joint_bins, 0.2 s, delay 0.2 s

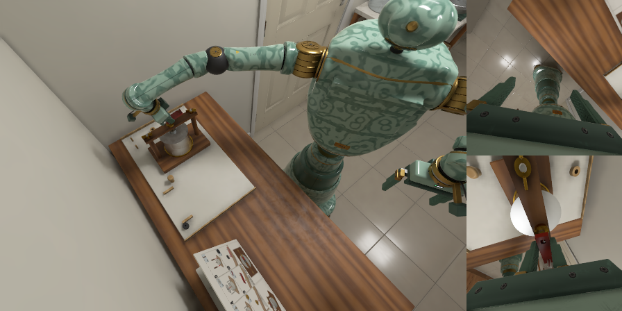R joints 107 70 -117 39 145 -134 48, 321 -690 247, -38 8 -92, -50 -86 13, 23. L joints 136 33 -115 108 154 -98 95, 399 139 386, -1 0 -100, 1 -100 0, 110. Torso joints 422. Base. Camera 782 -208 1004, -45 -20 -87, -37 93 -2

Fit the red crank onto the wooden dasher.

133 142 133 144 121 140 124 0 128 128 128 129 128 128 128 255 128 128 128 128
